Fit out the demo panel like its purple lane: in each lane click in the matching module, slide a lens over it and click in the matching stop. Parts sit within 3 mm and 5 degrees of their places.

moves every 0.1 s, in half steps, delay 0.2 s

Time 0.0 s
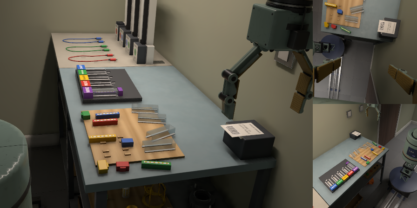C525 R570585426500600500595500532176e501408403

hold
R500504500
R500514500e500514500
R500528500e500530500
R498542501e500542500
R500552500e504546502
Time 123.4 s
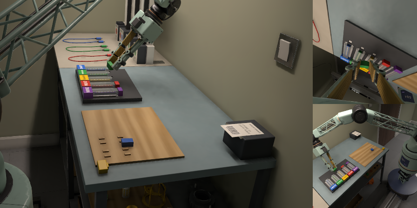C525 R467622611440578483548518414035e474515524

R505524534482526492500
R503528530487522494500
R504530523494514497500
R503528514497508499500
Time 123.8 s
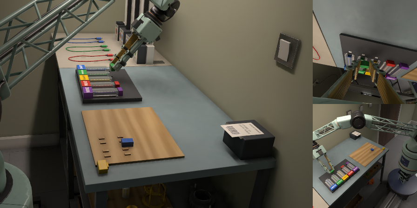C525 R469626618442579483531502405035e474526529

R502518508
hold
hold
hold
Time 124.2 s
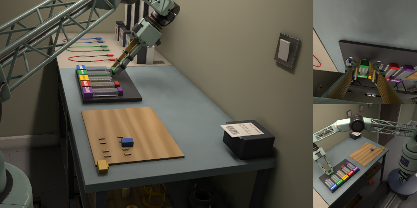C525 R469631620441579483528500404035e475531530

R494506497
R488512495
R489514497
R495512499
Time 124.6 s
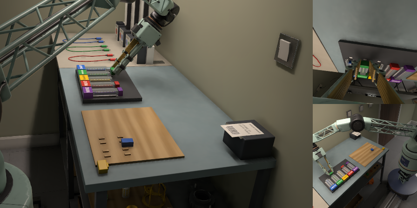C525 R468632620441579484528501404035e474530530

R500510500
R500510500
hold
hold
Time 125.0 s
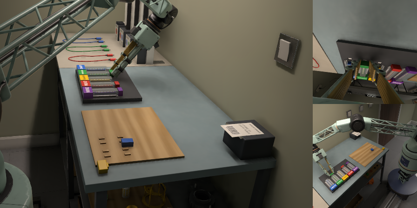C525 R468634620441579484528501404035e474530530

hold
hold
R500508500499498498500
R500516500
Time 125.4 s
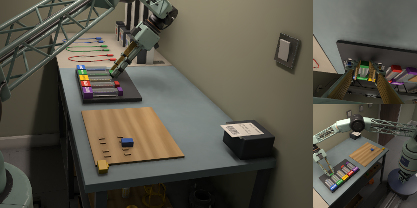C525 R468634620441579484528501404035e474530530

R500522500501500497500
R500526500
R499526498
R499524498
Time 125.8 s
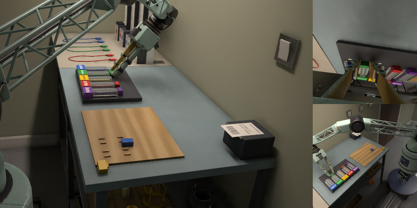C525 R468635620441579483528501404035e474532531

R499512498
R499498498498500497500
R499496498
hold
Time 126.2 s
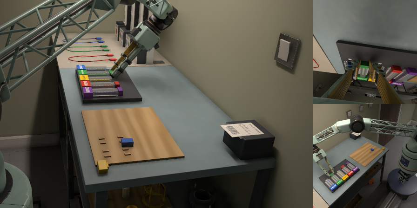C525 R468635620441579483528501404035e474532530

R499498498
R499500498499500498500
hold
hold
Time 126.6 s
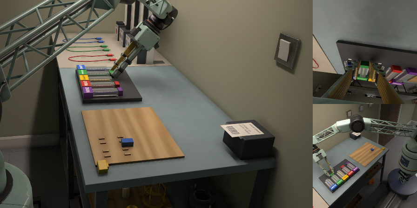C525 R468635620441579483528501404035e474531530

R500500500500500500500
hold
hold
hold
R500500500
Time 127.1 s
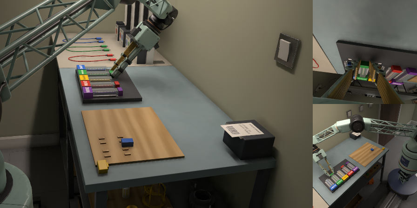C525 R468635620441579483528501404035e474531530

hold
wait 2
R500500500500500500510
R500500500500500500506
R499500498
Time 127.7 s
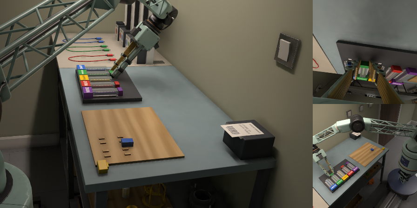C525 R468635620441579483528501404035e474531530

R501498497499500498500
R502498499499500498507
R500500500
hold
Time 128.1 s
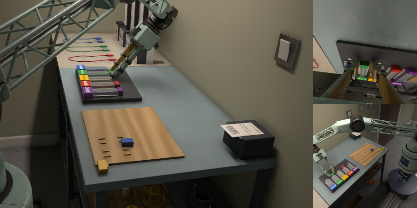C525 R468634620442580483528500404042e474531530

hold
hold
R501488495
R504470486500500500508
R509456467502500499500
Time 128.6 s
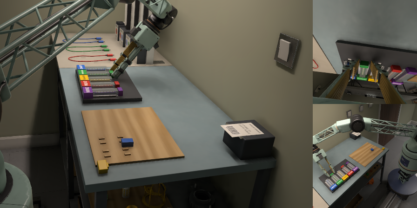C525 R468634619442580483528500404048e474530530

R514454448503498498500
R519458432505496497500
R523466423506494494500
R524472417506492494500
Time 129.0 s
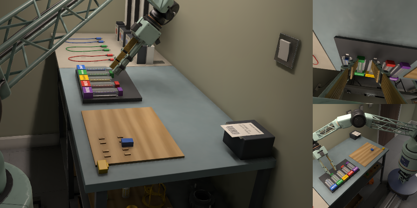C525 R469626611442580484529502404056e474512523

R525476414508490493500
R526480409509488492500
R527480402510488490500
R528480396510488490500
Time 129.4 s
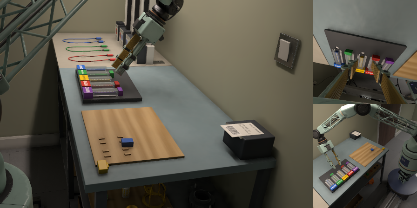C525 R474621594446583488533508406056e475491510

R530482395510486490500
R531486393510486490500
R529488394512486489500
R531488393512486489500
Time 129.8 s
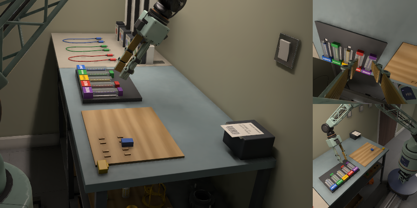C525 R480617572452587493541515410056e475471493

R531490393512486489500
R530492391510484490500
R530492391510484490500
R531492393510486490500
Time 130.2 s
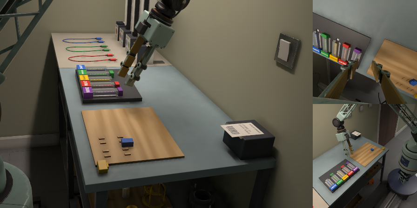C525 R485615549458591499550522416056e474456476

R531494393512486489500
R531496393512486489500
R530496391512486489500
R531496393512486489500
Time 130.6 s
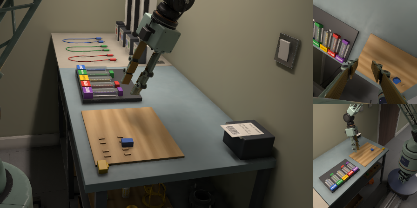C525 R491614526464593506559527424056e473444459

R531496393512486489500
R531496393510486490500
R530498391510486490500
R531498393512486489500
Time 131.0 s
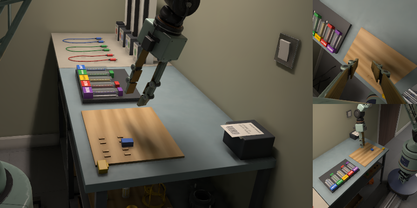C525 R497613503471595514568531434056e473436442

R530500391512486489500
R530500391510486490500
R531500393510486490500
R530500395510486490500
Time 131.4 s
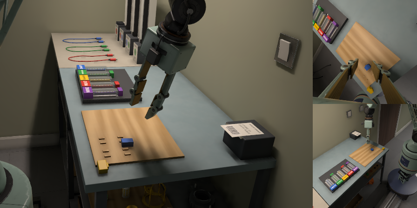C525 R503613480476594523576533444056e474431425

R529502398510488490500
R530502403511488491500
R527502406509488492500
R528502408508488491500
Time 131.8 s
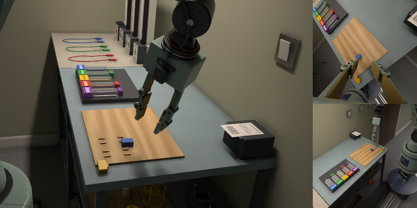C525 R509613458480593532583533455056e477429410

R525504410507488492500
R526504409507488492500
R526504409509490492500
R525502410509490492500
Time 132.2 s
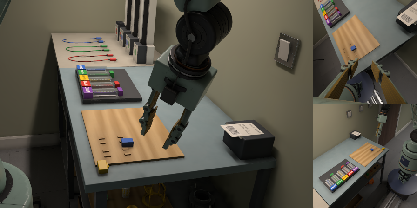C525 R514613439483590539588532466056e480429396

R526504409509488492500
R528504408509488492500
R529504405509488492500
R528504404509488492500
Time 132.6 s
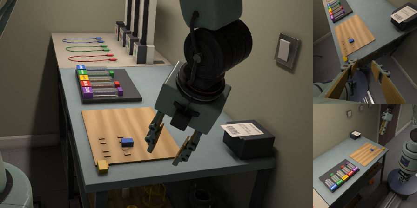C525 R518613420485587547593529476056e486431381

R530504403509488492500
R529504398511488491500
R531504393511488491500
R532506390512488493500
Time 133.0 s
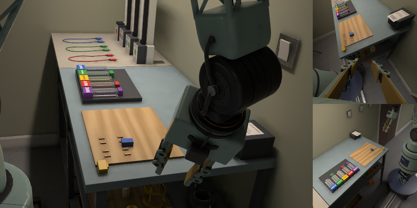C525 R524613400486583554596525486056e491435364

R532506390512486493500
R532506390513486490500
R532506390513488490500
R532506390514488492500
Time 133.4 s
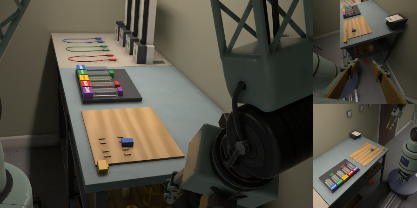C525 R529614377486578562598520498056e496443345

R532506390512488493500
R532506390511488491500
R532506390513488490500
R532508390514488492500
